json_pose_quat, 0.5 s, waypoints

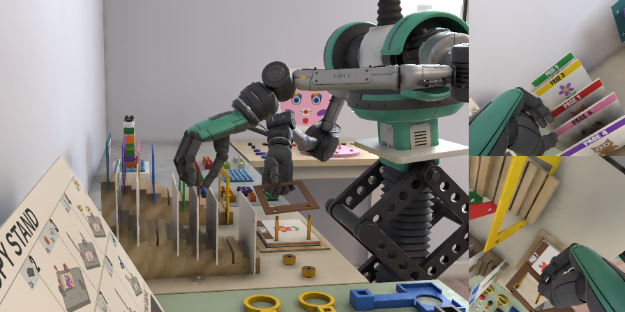R 358 108 103, 13 98 -14, 15 -16 -98, 0, tips 16 41 124, 20 55 125, 4 51 125, -13 47 122, -28 49 109. L 565 381 180, 18 0 -98, -98 0 -18, 15, tips 15 -32 124, 21 -62 125, 4 -61 125, -12 -62 122, -28 -64 110. Base. Camera 664 1334 391, -17 -97 -17, -99 17 1
{"right": {"position": [0.358, 0.108, 0.103], "rotation": [0.648, -0.755, -0.013, -0.099], "gripper": 0.000, "thumb": [0.016, 0.041, 0.124], "index": [0.020, 0.055, 0.125], "middle": [0.004, 0.051, 0.125], "ring": [-0.013, 0.047, 0.122], "little": [-0.028, 0.049, 0.109]}, "left": {"position": [0.565, 0.381, 0.180], "rotation": [0.065, -0.704, 0.704, -0.064], "gripper": 0.015, "thumb": [0.015, -0.032, 0.124], "index": [0.021, -0.062, 0.125], "middle": [0.004, -0.061, 0.125], "ring": [-0.012, -0.062, 0.122], "little": [-0.028, -0.064, 0.110]}, "base": [0.000, 0.000, 0.000]}

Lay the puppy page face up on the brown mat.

{"right": {"position": [0.357, 0.108, 0.093], "rotation": [0.648, -0.752, -0.059, -0.108], "thumb": [0.015, 0.054, 0.119], "index": [0.020, 0.046, 0.122], "middle": [0.005, 0.046, 0.122], "ring": [-0.012, 0.047, 0.121]}, "left": {"position": [0.566, 0.380, 0.155], "gripper": 0.005, "thumb": [0.015, -0.037, 0.124], "index": [0.021, -0.057, 0.125], "middle": [0.004, -0.056, 0.125], "ring": [-0.012, -0.057, 0.122], "little": [-0.027, -0.057, 0.110]}}
